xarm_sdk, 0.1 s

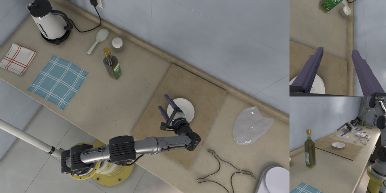R 423 -207 210, 47 72 -51, 73 1 68, 57. Camera 170 -264 1138, 24 15 -96, 51 -86 -1
arm.set_servo_cartesian([422.8, -206.8, 210.0, 126.8, -31.5, 125.7])
arm.set_gripper_position(605)

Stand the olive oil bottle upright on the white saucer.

arm.set_servo_cartesian([427.1, -148.9, 231.2, 132.6, -40.1, 119.2])
arm.set_gripper_position(652)
